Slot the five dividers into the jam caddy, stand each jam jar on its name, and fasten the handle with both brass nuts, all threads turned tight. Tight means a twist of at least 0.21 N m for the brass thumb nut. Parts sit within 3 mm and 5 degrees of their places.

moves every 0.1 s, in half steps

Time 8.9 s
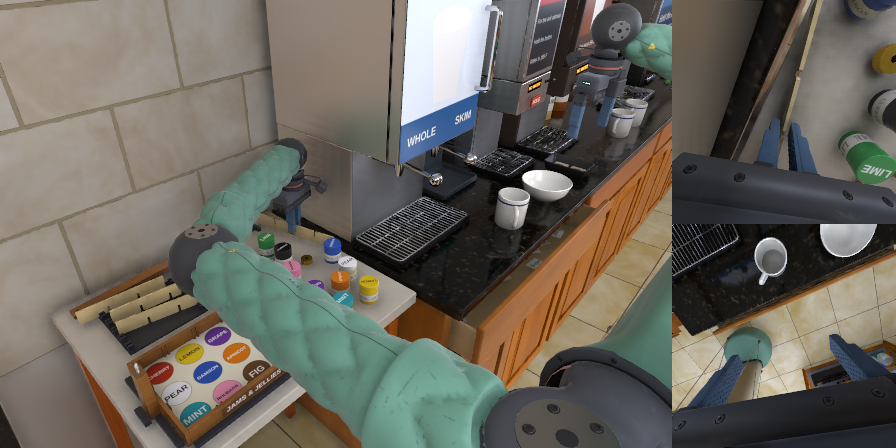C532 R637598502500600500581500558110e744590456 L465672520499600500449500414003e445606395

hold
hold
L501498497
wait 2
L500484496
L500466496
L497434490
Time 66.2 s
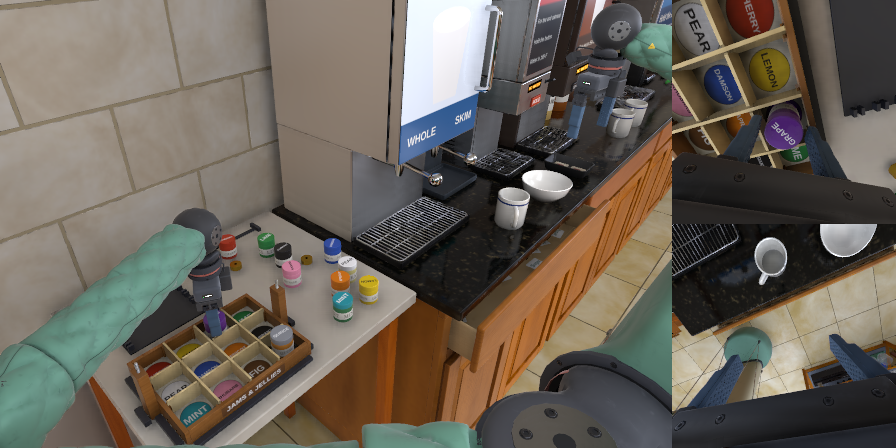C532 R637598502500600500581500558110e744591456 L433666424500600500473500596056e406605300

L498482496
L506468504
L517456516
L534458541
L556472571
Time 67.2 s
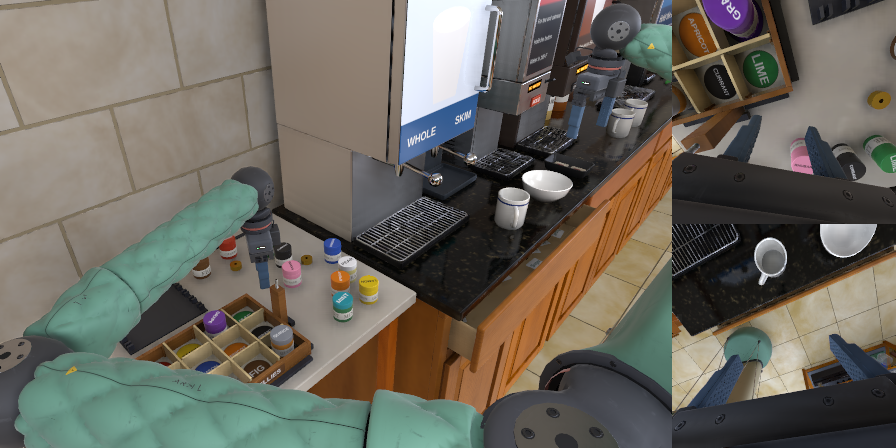C532 R637598502500600500581500558110e744591457 L456660454500600499473501596056e411604335

L564506578e535504606
L547504557
L532504538
L517498521
hold
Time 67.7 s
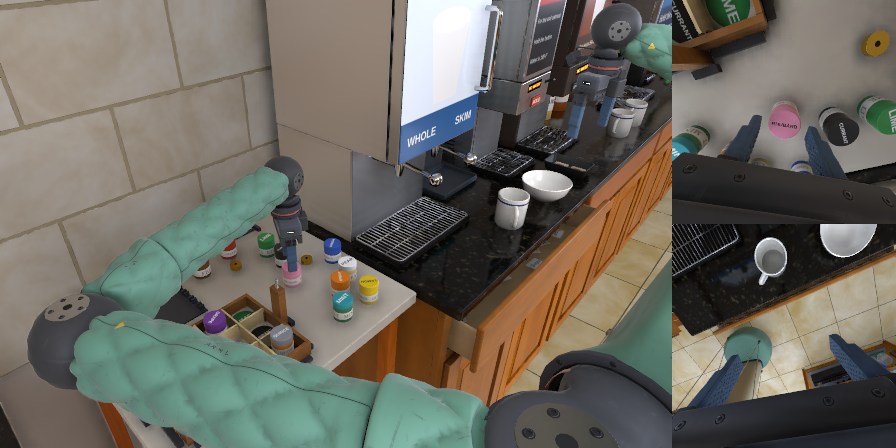C532 R637598502500600500581500558110e744591457 L467661468500600500473500596056e417605352

L501498497
hold
hold
L501512497
L501524497
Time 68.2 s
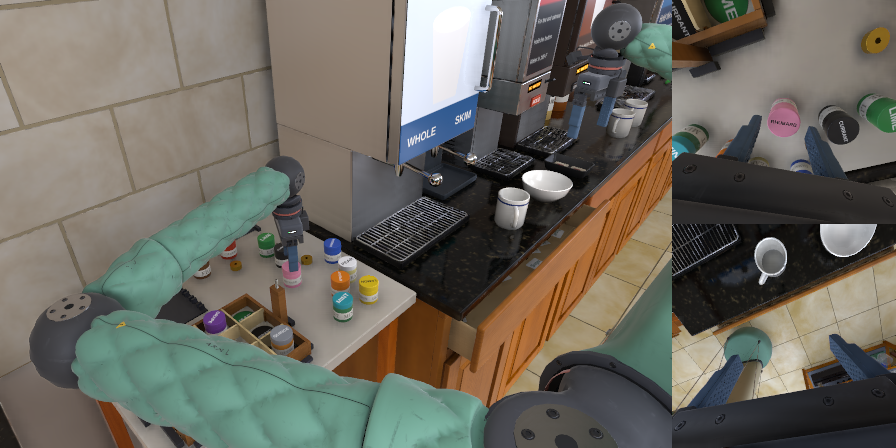C532 R637598502500600500581500558110e744591457 L468662469500600500473500596056e417605352

L500530496
L498526496
L498514496
hold
hold
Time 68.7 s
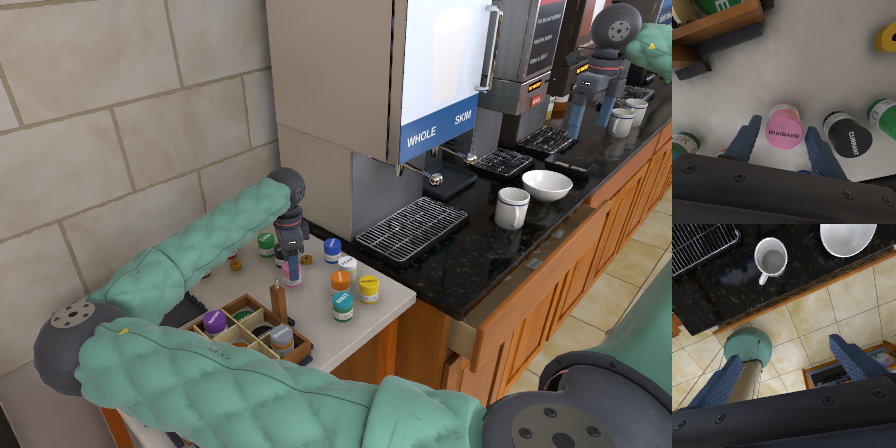C532 R637598502500600500581500558110e744591457 L468668469500600500473500596056e417608352

L501498497
hold
hold
L498496496500500500481
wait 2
L501498497
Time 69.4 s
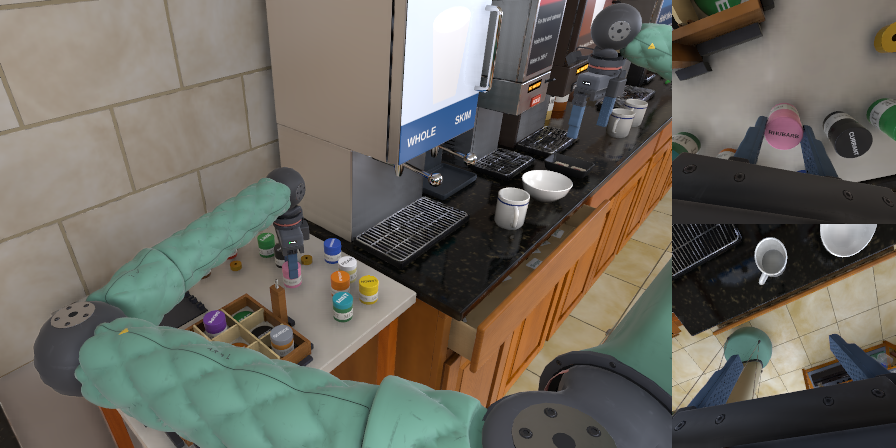C532 R637598502500600500581500558110e744591457 L468668468500600500473500596042e417608352

hold
hold
L501498497500500500493
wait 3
L498484496
L496468491
L480450470502496499500e491476482
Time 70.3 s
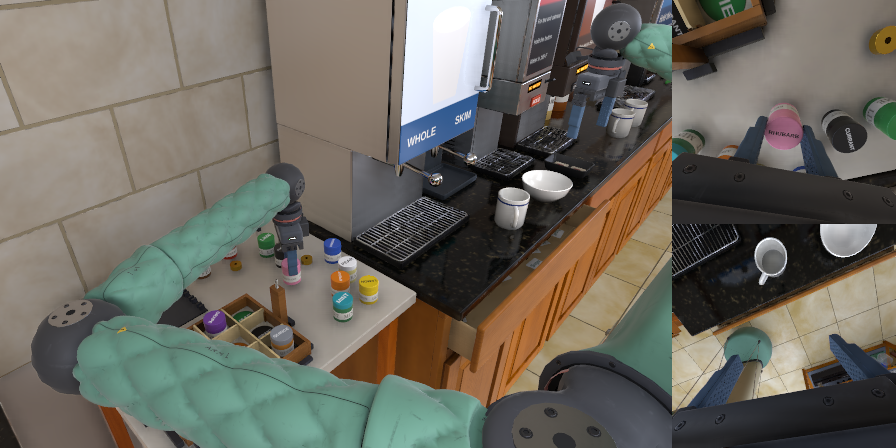C532 R637598502500600500581500558110e744591457 L467664468500600500473500596042e417607352

L465444444502492499500
L445448413500486500500
L436462394500480500500
L431470380500476500500e470490383
L439474378499474498500e475488383
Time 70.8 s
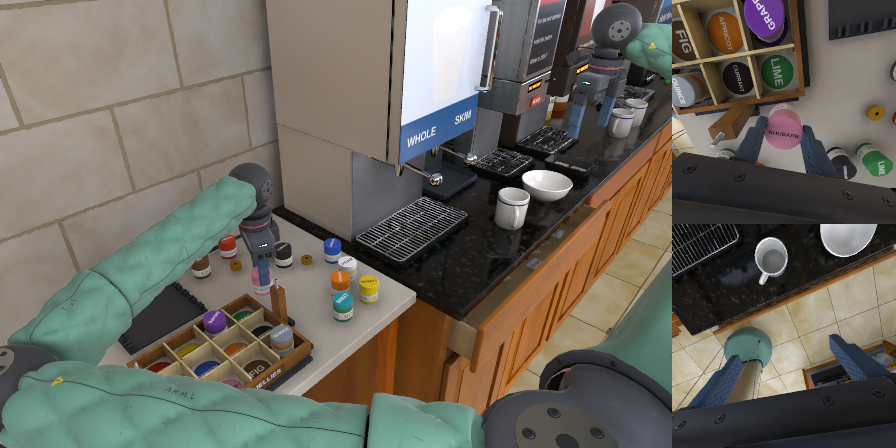C532 R637597502500600500581500558110e744591456 L453654444500600501458499591042e409602328

L447476372497470499500e482488379
L458480367497470499500e487496377
L472470369500472500500
L484480361500472500500
L493478365500474500500
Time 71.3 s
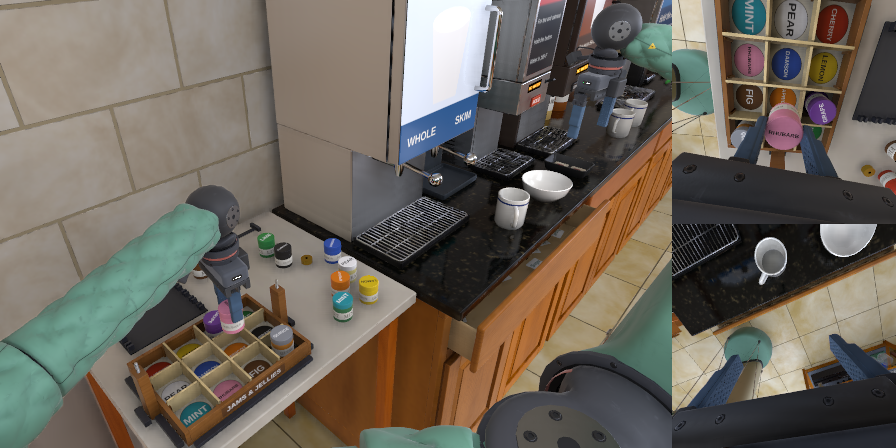C532 R637598502500600500581500558110e744591456 L445649410500600501436499577042e406599293

L499488369500478500500
L502510392499484498500
L500530420497490499500
L500536455
L499532480e503504492
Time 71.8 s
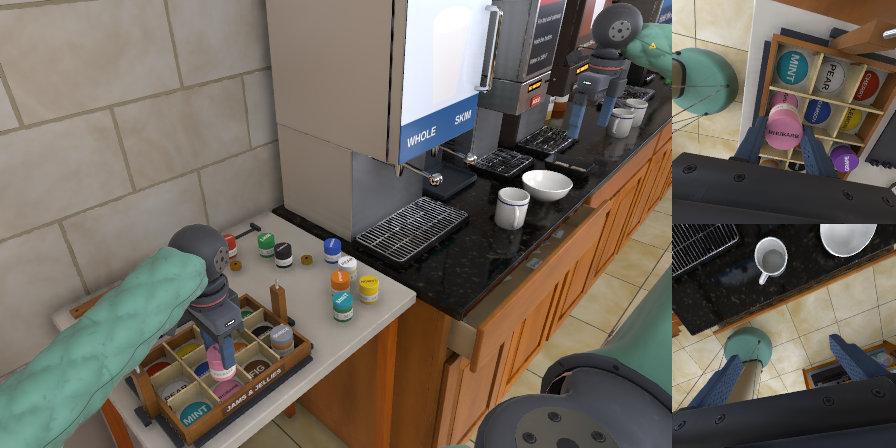C532 R637598502500600500581500558110e744591457 L445654389500600500429500570042e410601268

L502518495500500500500
hold
hold
hold
hold
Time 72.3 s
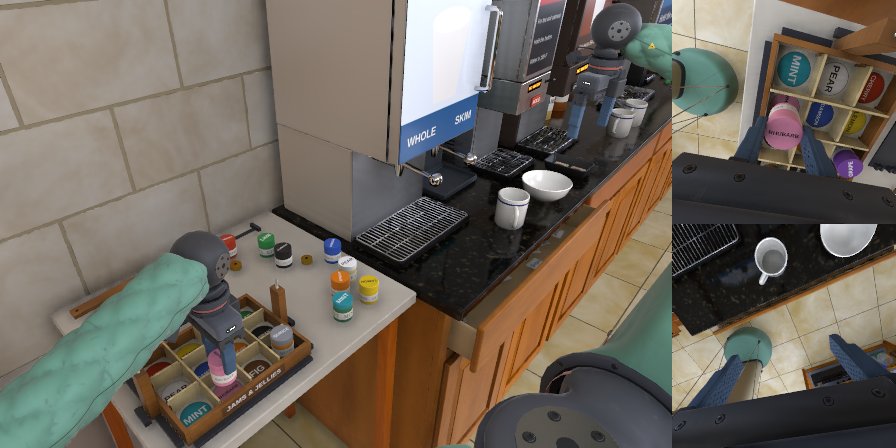C532 R637598502500600500581500558110e744591457 L445656389500600500428500570042e410601267

hold
L499512498
L499528498
L499540498
L499542498
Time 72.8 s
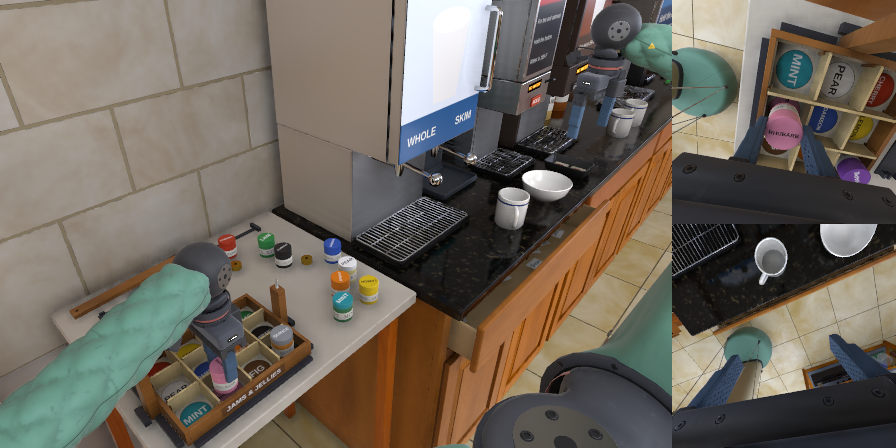C532 R637598502500600500581500558110e744591457 L445662389500600500428500570042e410602268

L501532497
L501518497
hold
hold
hold
L501498497500500500513
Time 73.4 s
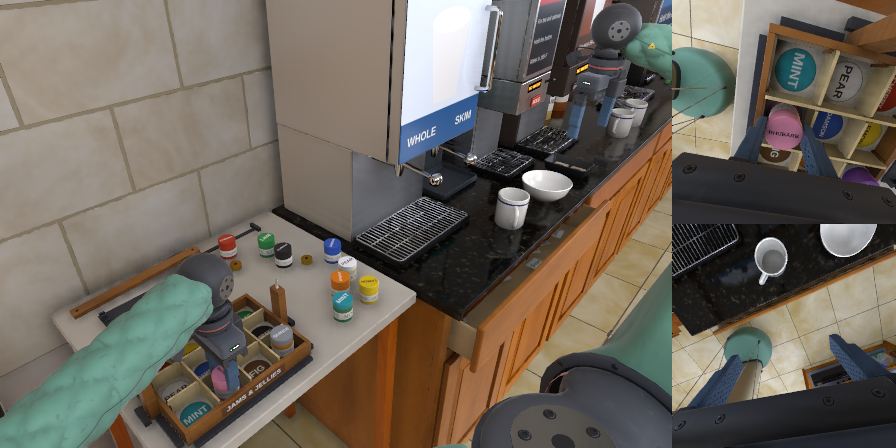C532 R637598502500600500581500558110e744591457 L445666389500600500428500570042e410604268

hold
hold
hold
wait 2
L498492496
L498482496
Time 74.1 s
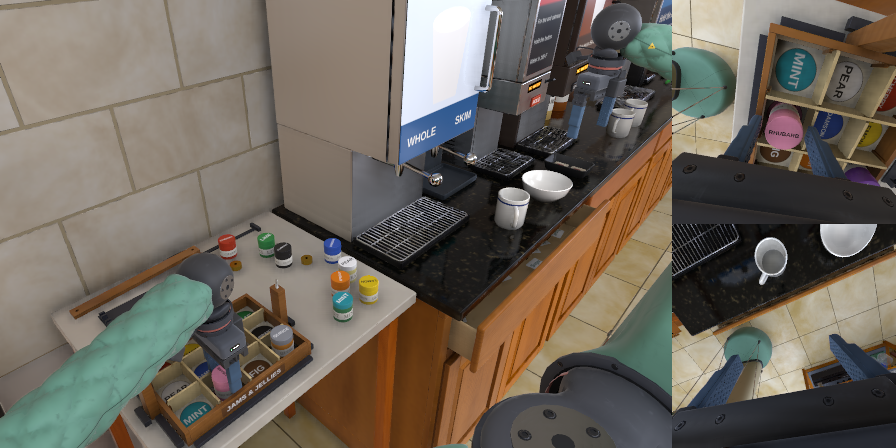C532 R637598502500600500581500558110e744591457 L445666389500600500428500570055e410604268

L508472507
L525466523
L549470545e485494577
L572480567e481500606
L590490585e483506636
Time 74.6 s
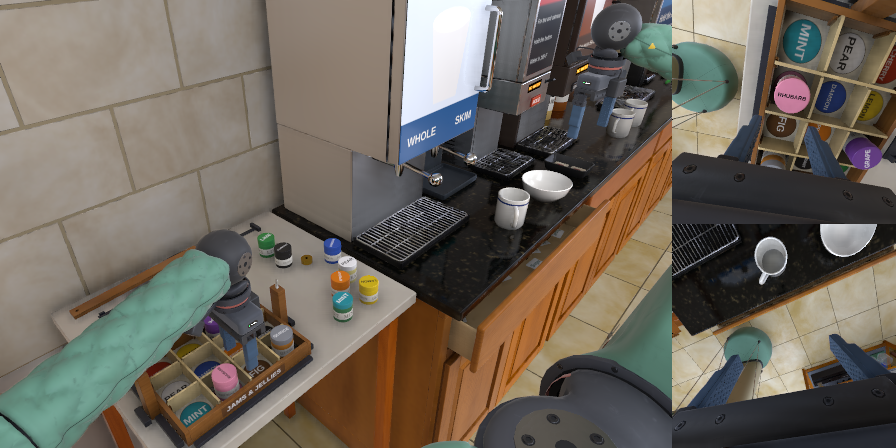C532 R637598502500600500581500558110e744591457 L454659398500600500429500570055e407603281

L597496590e490510644
Re496494504 L599500591e498510653
L599498589e506510651
L598500589e513510650
L597496590
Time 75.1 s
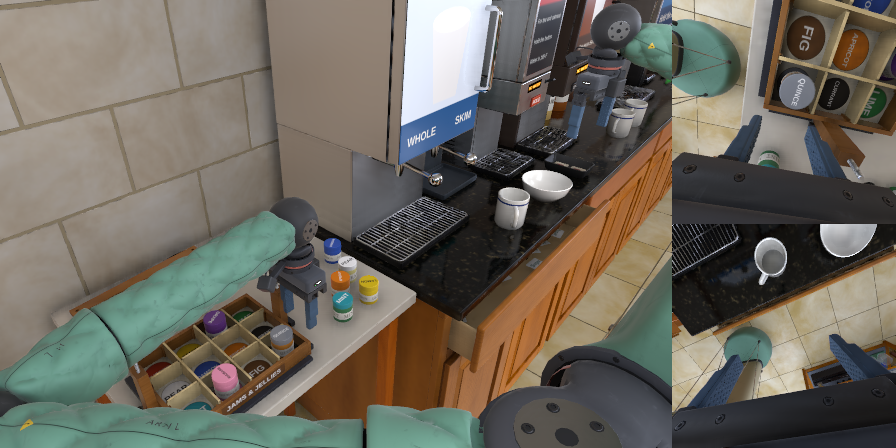C532 R637597502500600500581500558110e744590456 L479659422500600500428500570055e407604318

L588504581
L576500571
L557506552
L535508529
L518506513e512504532
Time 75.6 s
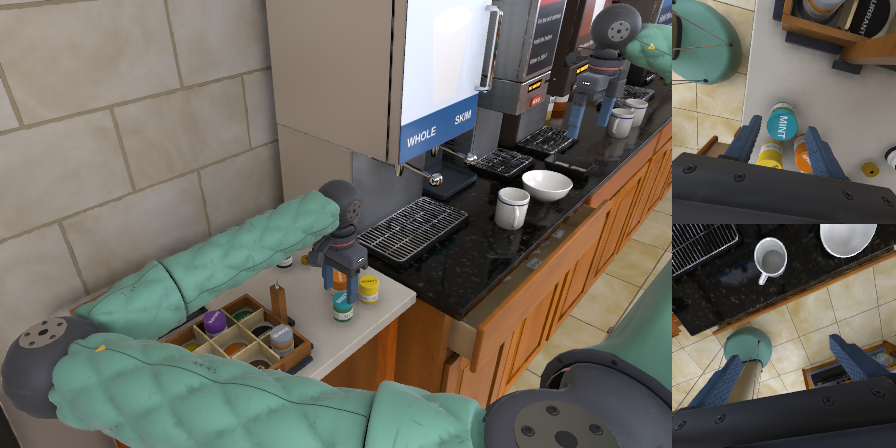C532 R637598502500600500581500558110e744591457 L497661439500600499428500570055e414607344

L508502503
hold
hold
hold
L499512498
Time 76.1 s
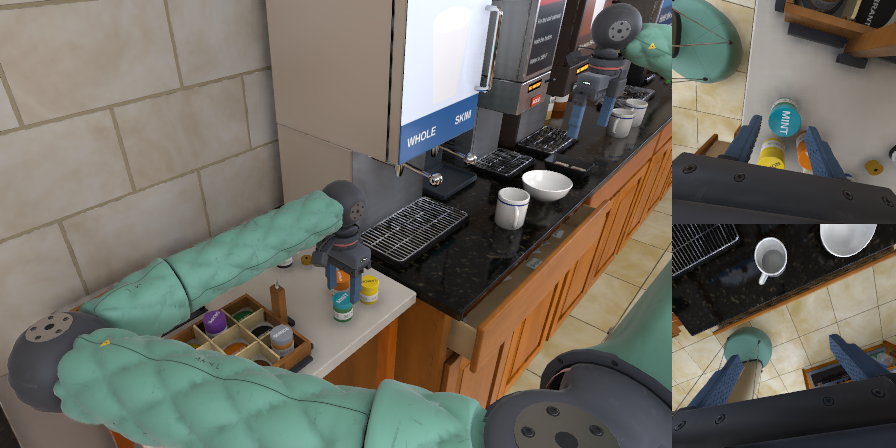C532 R637598502500600500581500558110e744591457 L498661440500600500428500570055e414606345

L498524496
L498530496
L498526496
L499514498
L499504498
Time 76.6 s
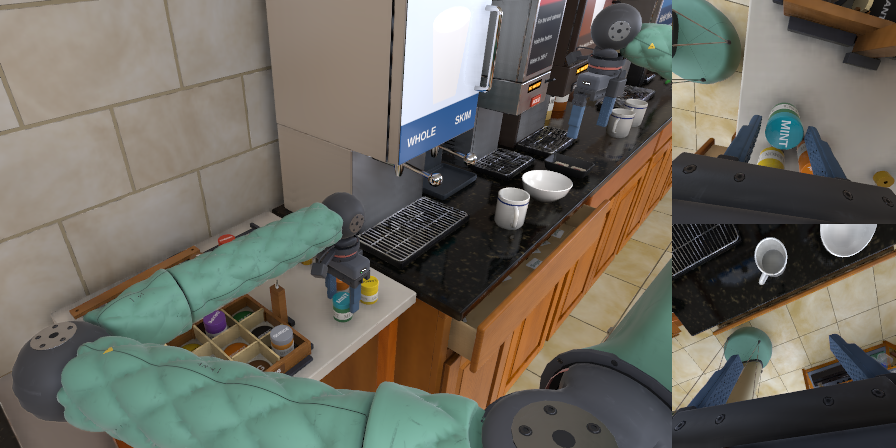C532 R637598502500600500581500558110e744591457 L497668440500600500428500570055e414610345

hold
hold
L501496497500500500482
hold
hold
L498498496
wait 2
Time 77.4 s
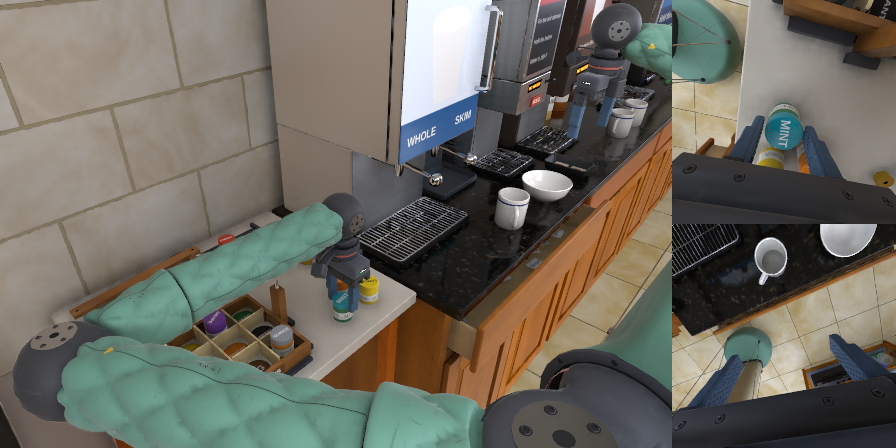C532 R637598502500600500581500558110e744591457 L497668440500600500428500570043e414610345

hold
hold
L501498497502500499493
hold
L499498498500500500504
hold
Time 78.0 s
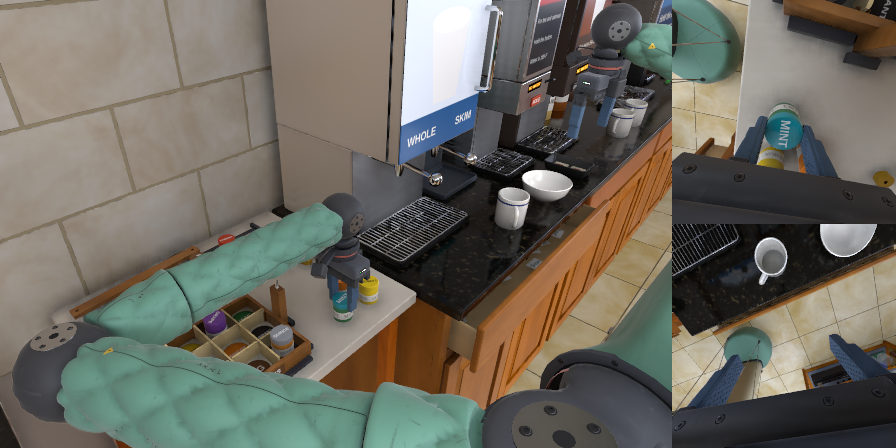C532 R637598502500600500581500558110e744591457 L497668440500600500428500570042e414610345

hold
hold
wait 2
L500484496
L498466496
L493434490
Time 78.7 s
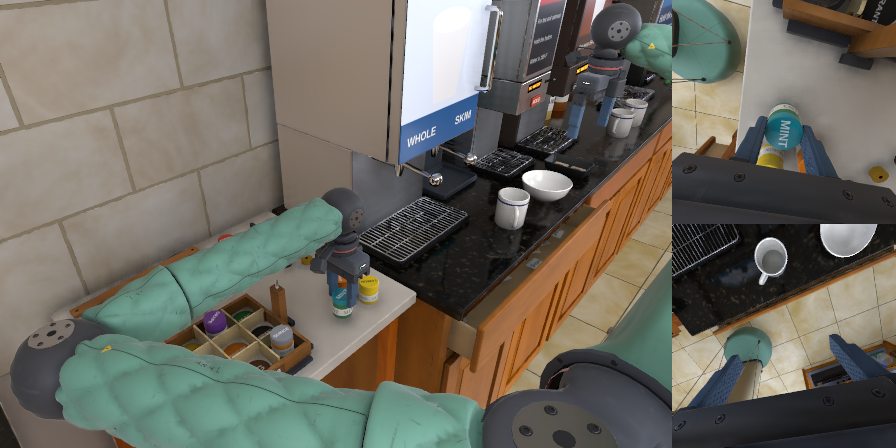C532 R637598502500600500581500558110e744591457 L497664440500600500428500570042e414609345

L483414479e493458486
L461412459e482454455
Re494492505 L441426440e476462425
L422458420e471486394
L408474410e473488375
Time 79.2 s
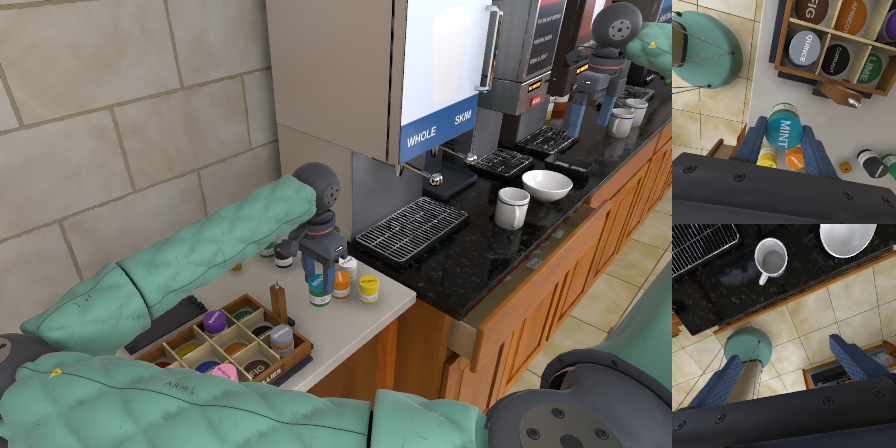C532 R637597502500600500581500558110e744590457 L483647426500600500428500570042e409599328

L401496402e480502362
L402494404e486500361
L402494404
L403498401
L404492403
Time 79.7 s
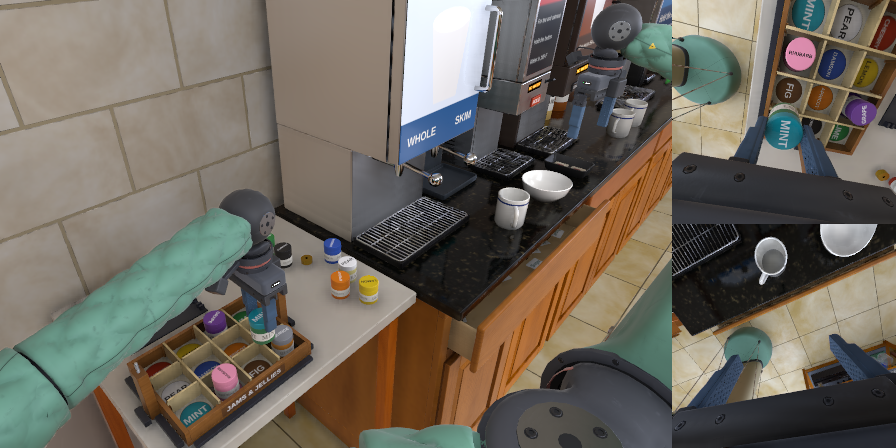C532 R637598502500600500581500558110e744590456 L458646401500600500429500570042e406599290

L402494404
L404500407
L408508410
L422524421
L444540441
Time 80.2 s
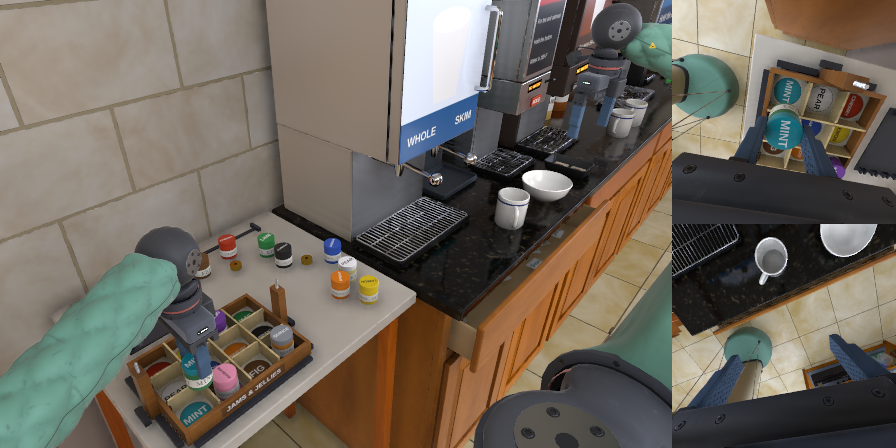C532 R637597502500600500581500558110e744590456 L436650379500600500429500570042e413599257

L470542471
L487532488
L498516496
hold
hold
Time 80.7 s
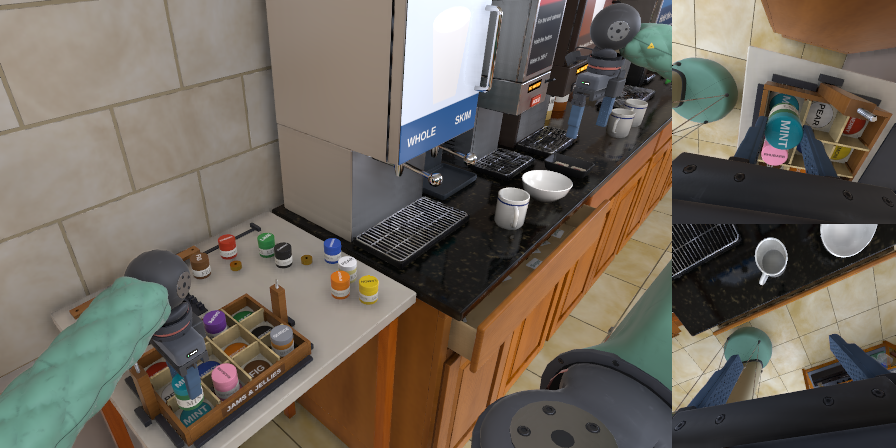C532 R636598502500600500581500558110e744590457 L433656377500600500428500570042e415600252

hold
hold
hold
hold
L502498499
hold
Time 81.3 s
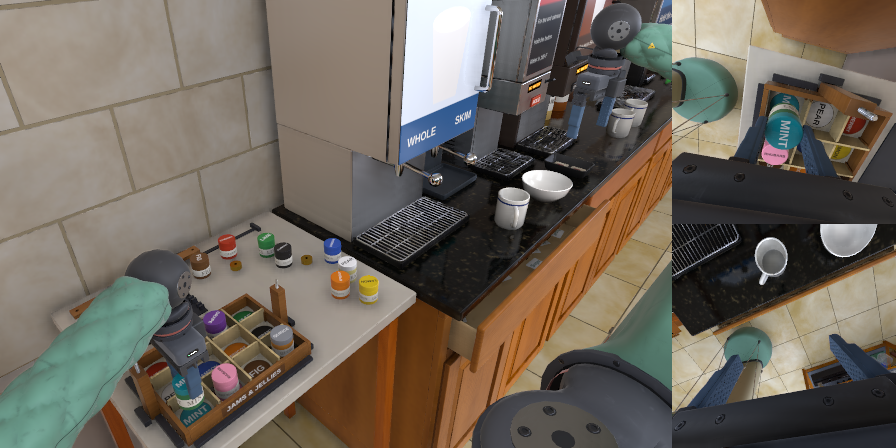C532 R637598502500600500581500558110e744590456 L433656377500600500428500570042e415600252

hold
hold
L501512497
L499528498
L499540498
L499540498
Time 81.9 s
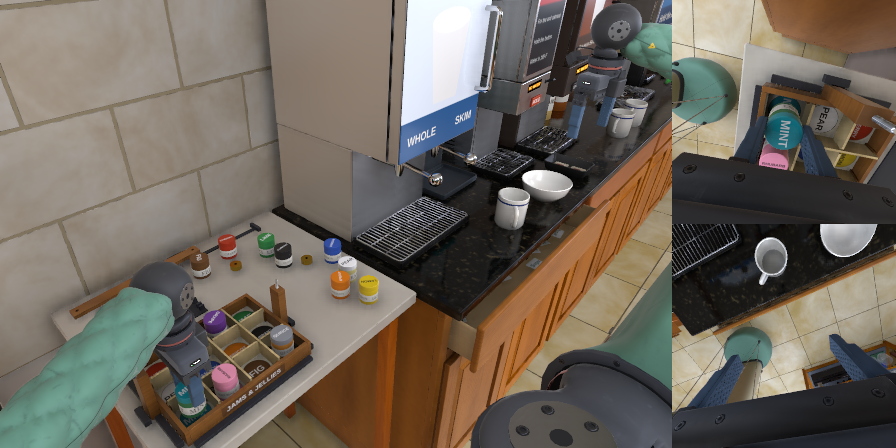C532 R637598502500600500581500558110e744590456 L433662377500600500429500570042e414602252

L501532497e496500509
L501518497e496498506
L501504497
hold
hold
hold
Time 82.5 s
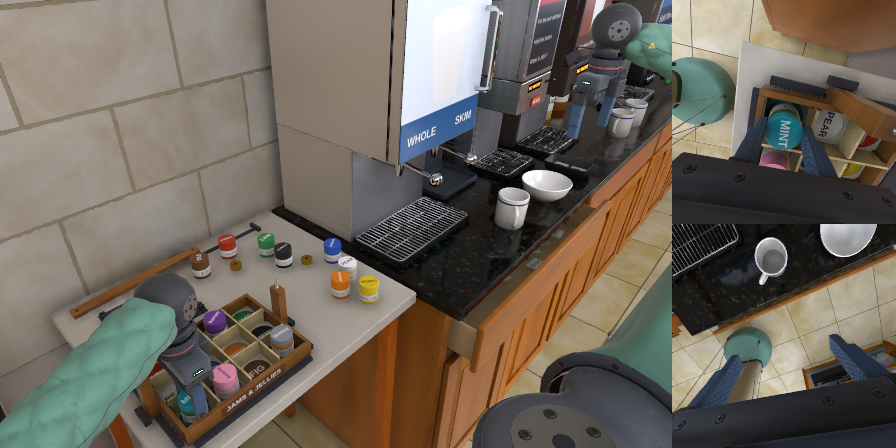C532 R637598502500600500581500558110e744591457 L433666377500600500428500570042e414602252

L500498500500500500514
hold
hold
hold
L501496497
L501486497
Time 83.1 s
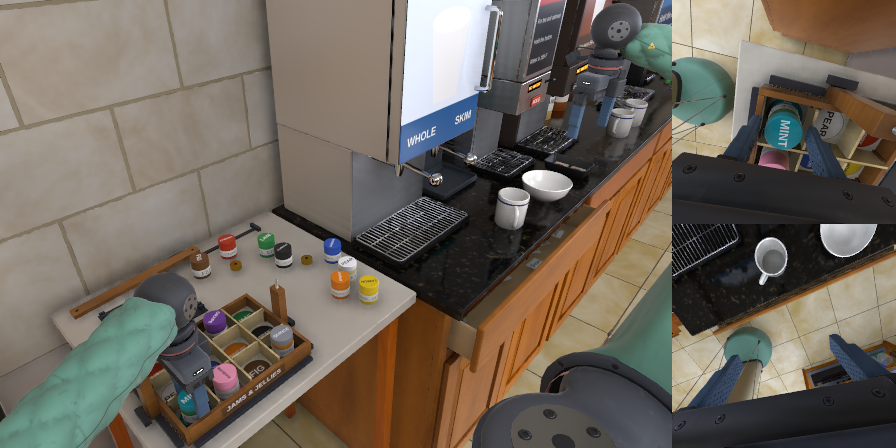C532 R637598502500600500581500558110e744591457 L433666377500600500428500570056e414602253

L504476500
L520468512
L542468530500502500500
L570474554500504500500
L592484572500508500500
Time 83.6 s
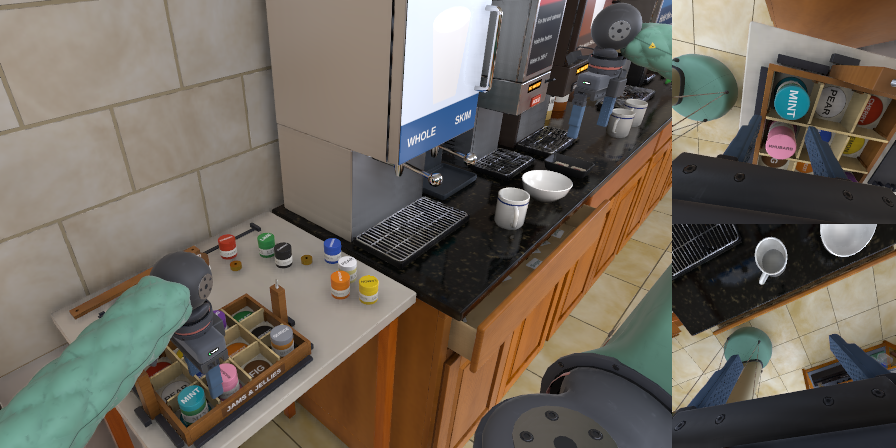C532 R637597502500600500581500558110e744590457 L441660384500600500429500571056e412602261

L605494584500510500500e469506634
L605498588502510499500
L600498593502510499500
L600498597502512499500
L591498602500514500500e499508664
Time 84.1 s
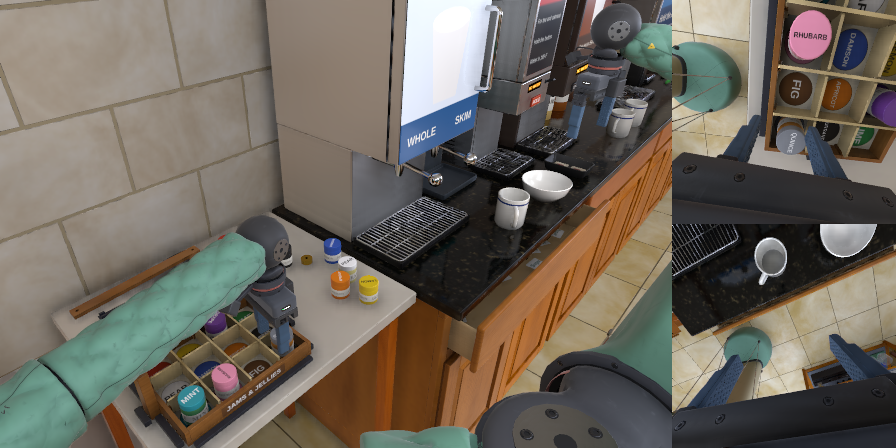C532 R637598502500600500581500558110e744591457 L468659408500600500436500577056e406604297

L583498604500512500500
L575498610502512499500
L569498615502512499500
L562498619502512499500e537508649
L556500617500510500500e541502640
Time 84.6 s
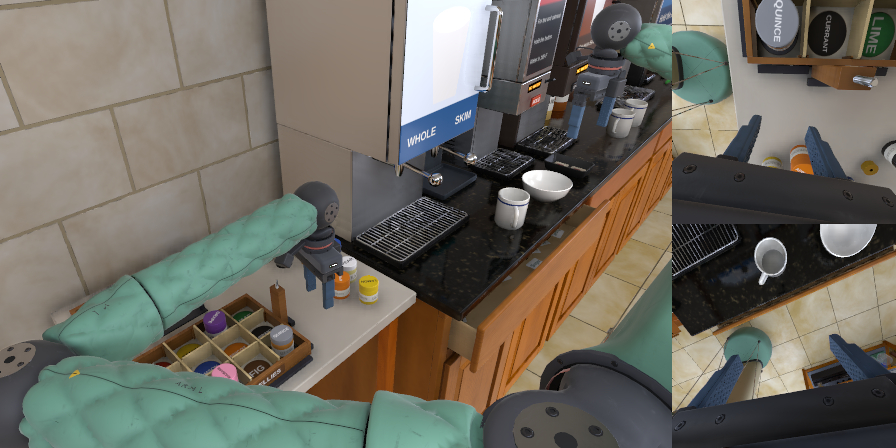C532 R637598502500600500581500558110e744590457 L487659438500600500445500584056e411606337

L548502604502506499500e541502618
L540502589502506499500
L527504558
L513506531
L505504511503500501500
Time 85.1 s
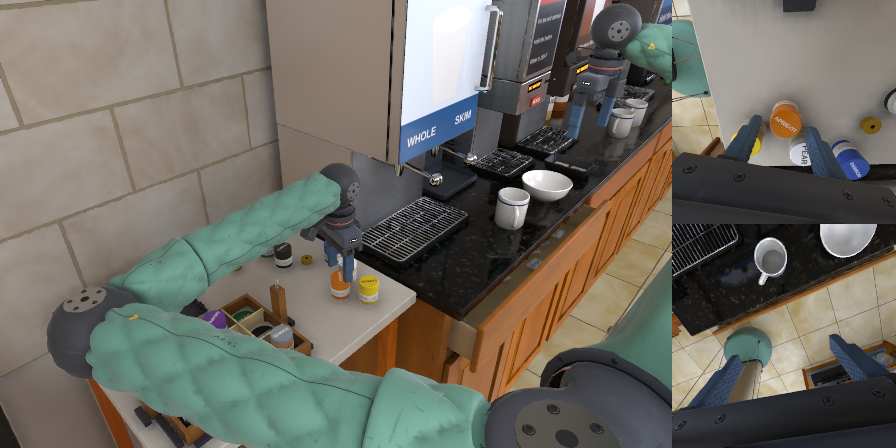C532 R637598502500600500581500558110e744590457 L496661458500600499449501586056e419607357

hold
hold
L499498498
hold
hold
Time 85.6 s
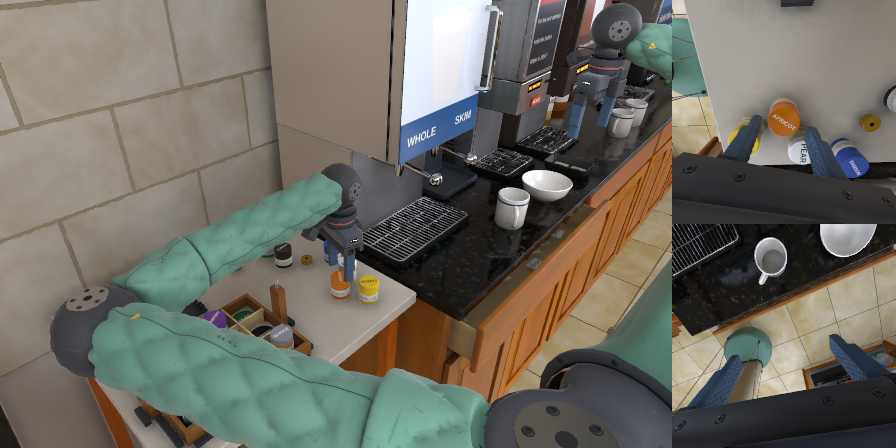C532 R637598502500600500581500558110e744591457 L497661458500600500449500586056e419607358

L498498496
hold
hold
L498496496
hold
hold
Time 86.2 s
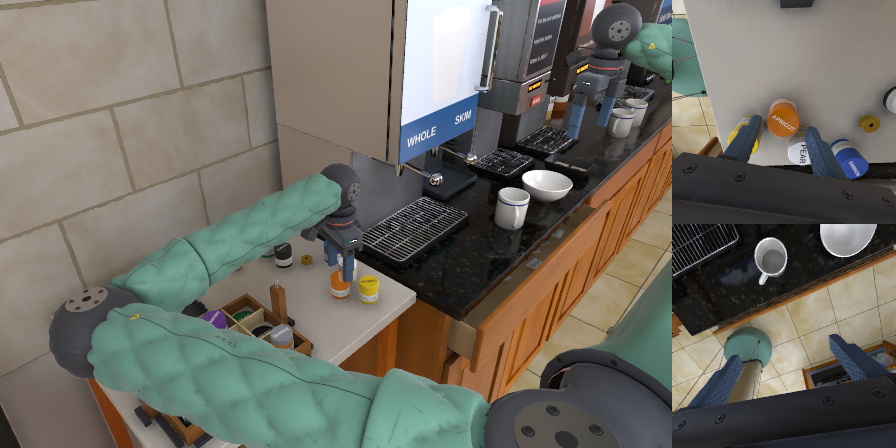C532 R637598502500600500581500558110e744591457 L496661458500600500449500586056e419607357

L500512496
L500524496
L500532496
L499526498
L499516498
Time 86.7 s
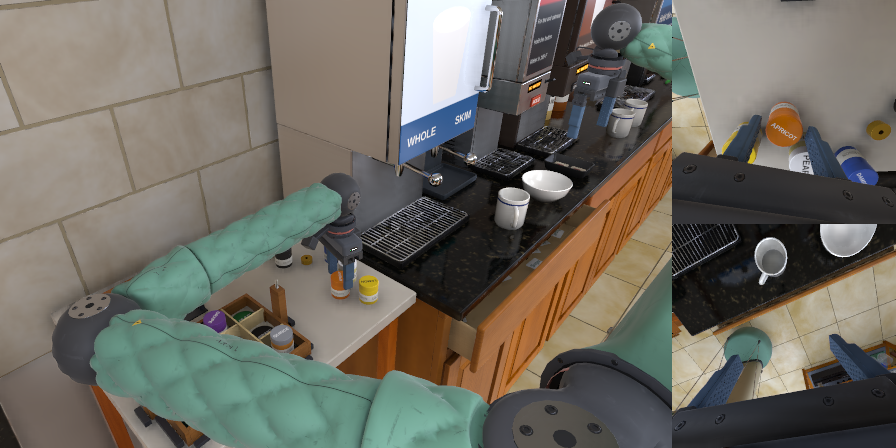C532 R637598502500600500581500558110e744590457 L496667458500600500449500586056e419610357

hold
hold
hold
hold
L500498496500500500481
hold
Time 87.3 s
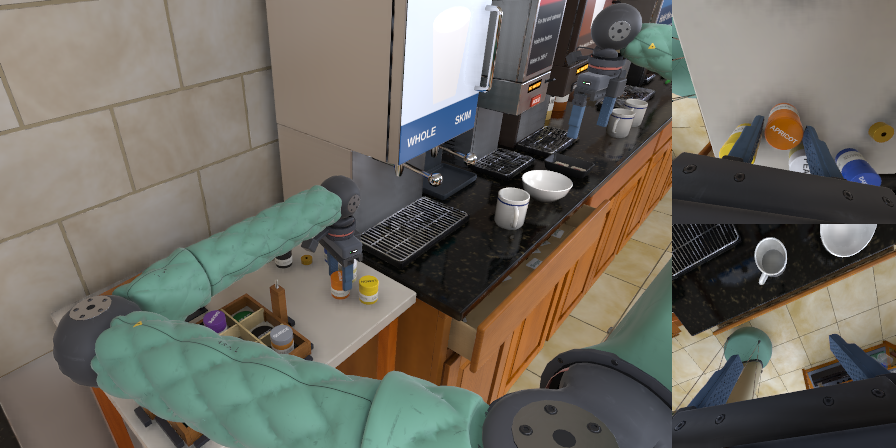C532 R637598502500600500581500558110e744591457 L496668458500600500449500586043e419610357

hold
L499496498
hold
L499496498500500500492
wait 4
L501496497
hold
hold
hold
L500480496
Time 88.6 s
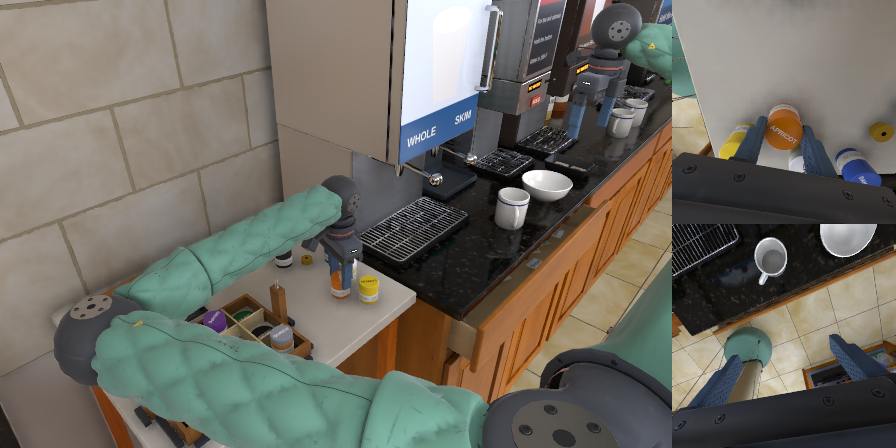C532 R637598502500600500581500558110e744591457 L496668458500600500449500586042e419610357

L500460496
L497424495e502466508
L494394492e496446502
L483372484500498500500e492436493
L472370471500494500500e489442479
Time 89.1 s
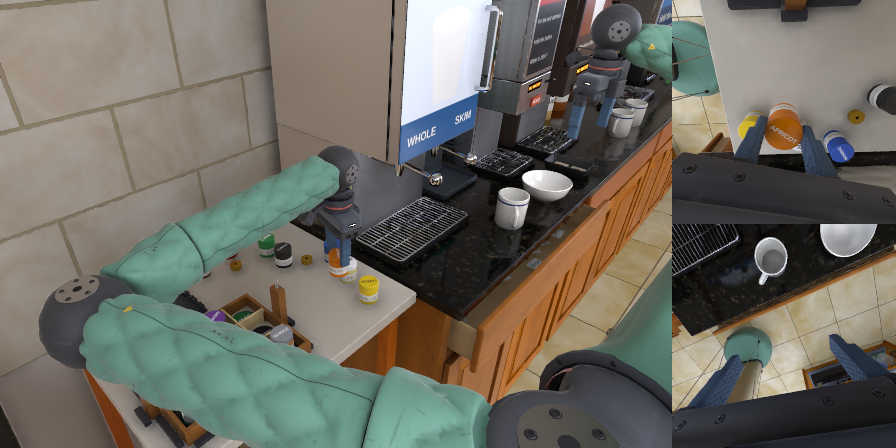C532 R637598502500600500581500558110e744591457 L495648457500600500449500586042e418600356

L453384456500492500500e483450457
Re496488504 L436418440500490500500e477468436
L415458424499488498500e469490412
L403480414500486500500e465496390
L393502404500484500500e469514379
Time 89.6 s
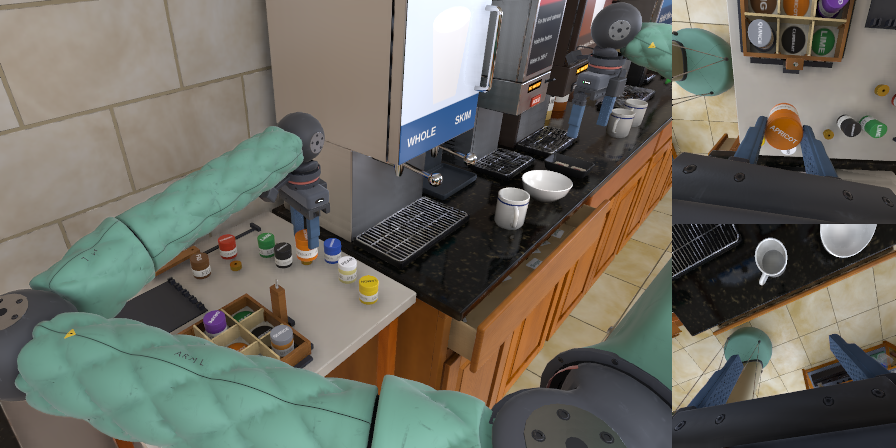C532 R637598502500600500581500558110e744590457 L477630441500600500440500580042e410592334

L393502404500484500500e476510376
L393504404498484501500
L400514407498486501500
L413536421500488500500
L429570435500490500500e497528414
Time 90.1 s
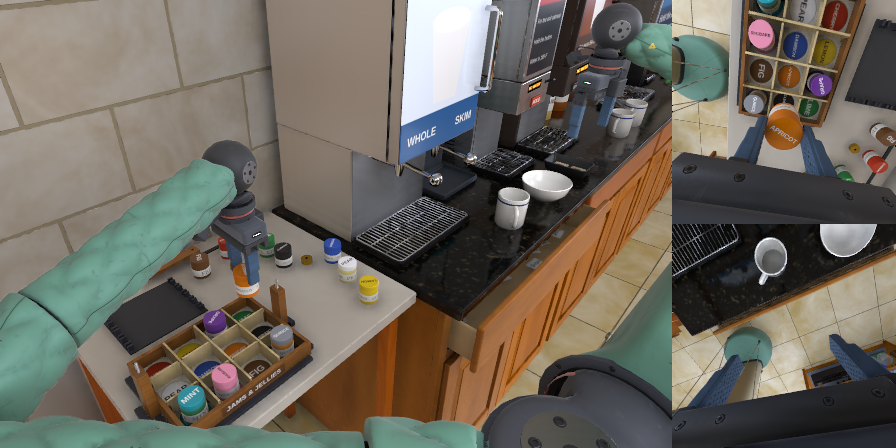C532 R637598502500600500581500558110e744591457 L451635418500600500430500572042e406596300

L455590460
L475592477
L490574489
L497544495500498500500
L501518497
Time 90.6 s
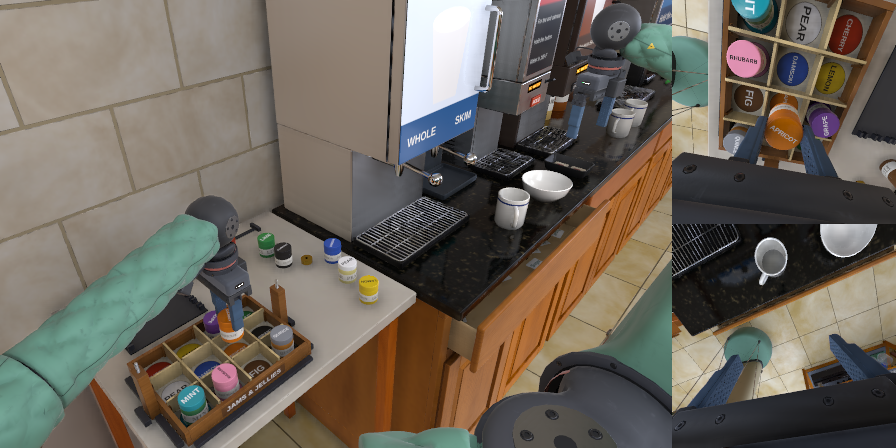C532 R637598502500600500581500558110e744591457 L444654412500600500428500570042e406603291

hold
hold
hold
L498512496
L498528496
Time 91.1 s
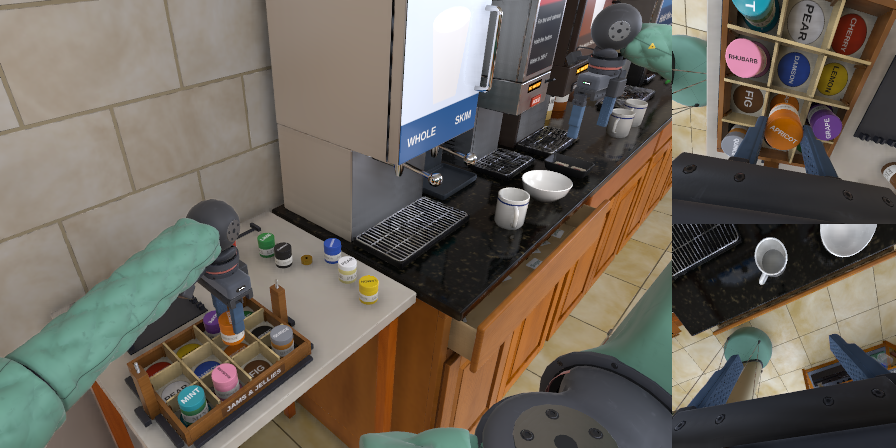C532 R637598502500600500581500558110e744591456 L444656412500600500428500570042e406603291

L499540498
L499540498e500512509
L501532497
L501518497
L500508496
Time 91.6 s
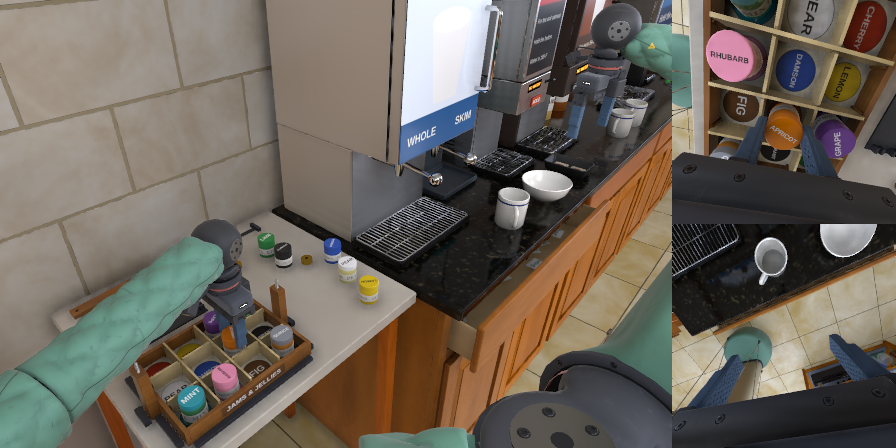C532 R637598502500600500581500558110e744591456 L444665412500600500428500570042e406606292

hold
hold
L499496498
L499496498500500500513
hold
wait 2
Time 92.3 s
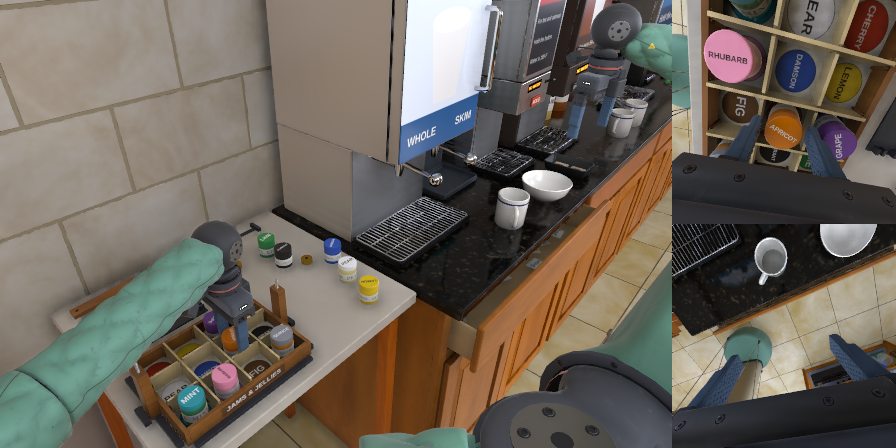C532 R637598502500600500581500558110e744591456 L444666412500600500428500570055e406606292

L501496497
L501488497
L498476501
L489460514
L479454535
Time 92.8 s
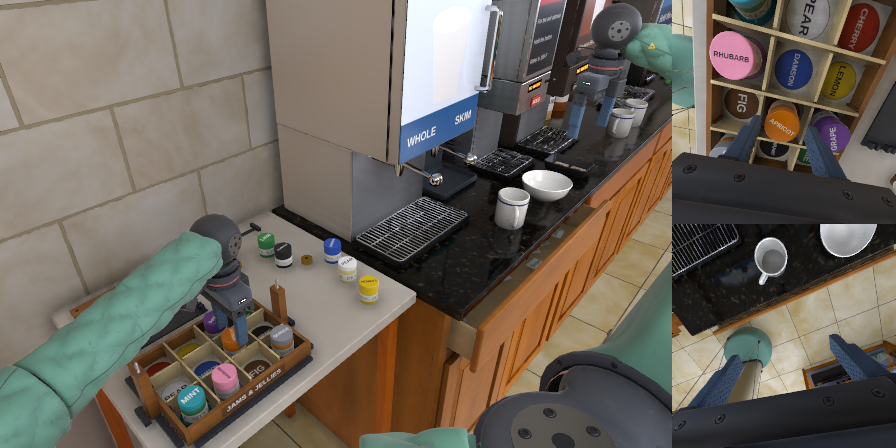C532 R637598502500600500581500558110e744591456 L444661413500600500428500570055e406605293

L465464569
L448480598e500494594
L441498615e504500606
L439506618e509504612
L438510621e514508618
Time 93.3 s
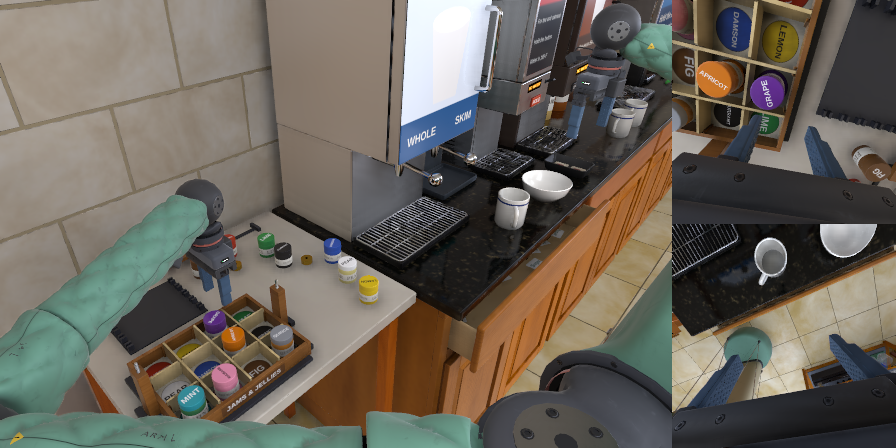C532 R637598502500600500581500558110e744590457 L431658438501600499428501570055e407604314

L436508622e520506620
L438508621e526512623
L438508618e531510621
L446508603e533504611
L453506589
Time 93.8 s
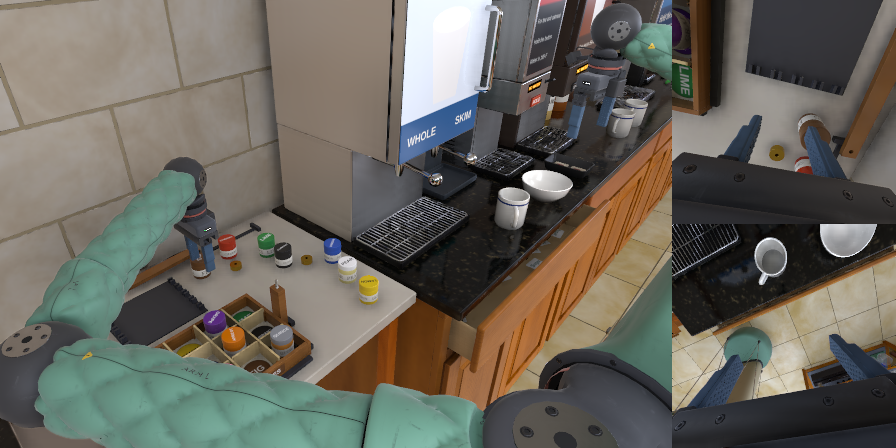C532 R637598502500600500581500558110e744591456 L416661469501600499428501570055e413605342

L466502557
L477500534
L488498513
hold
hold
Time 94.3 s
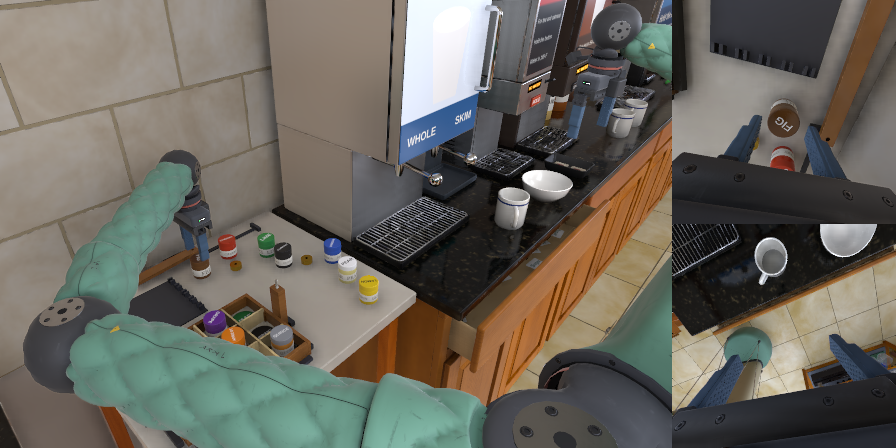C532 R637598502500600500581500558110e744591456 L411661478500600499428501570055e416605350

hold
hold
hold
L501512497
L501524497
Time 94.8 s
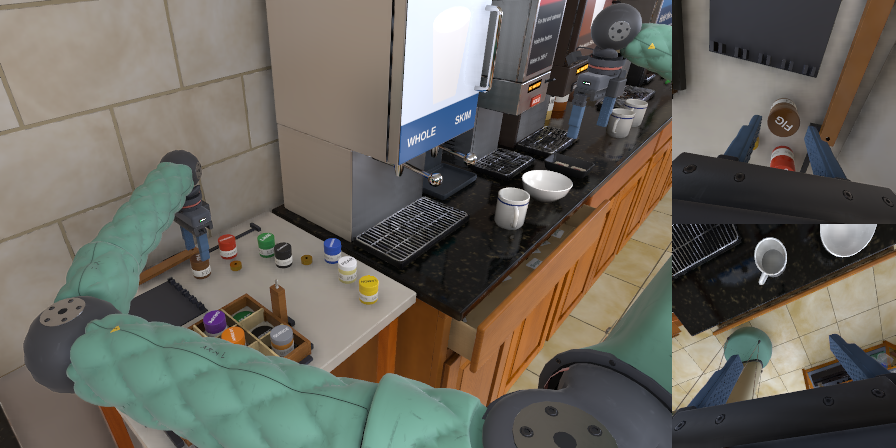C532 R637598502500600500581500558110e744591456 L411662478500600500428500570055e416605351

L501532497
L501526497
L501516497
hold
hold
